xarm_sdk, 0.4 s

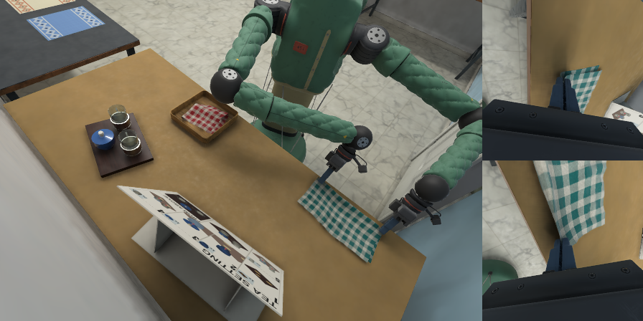R 689 218 828, 47 -24 -85, 76 -38 53, 2. L 810 459 830, 47 -23 -85, 76 -38 53, 2. Base. Camera 1288 -19 1618, -57 -9 -81, -32 94 12
right.set_servo_cartesian([688.8, 217.7, 828.2, 148.2, 0.2, 63.5])
right.set_gripper_position(16)
left.set_servo_cartesian([809.9, 459.5, 829.6, 148.2, -0.1, 63.5])
left.set_gripper_position(15)
base.move(0.0, 0.0, 0.0)

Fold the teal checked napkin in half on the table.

right.set_servo_cartesian([687.8, 218.3, 826.0, 148.0, 0.1, 63.5])
right.set_gripper_position(15)
left.set_servo_cartesian([808.4, 460.4, 826.9, 148.0, 0.0, 63.4])
left.set_gripper_position(0)
base.move(0.0, 0.1, 0.0)
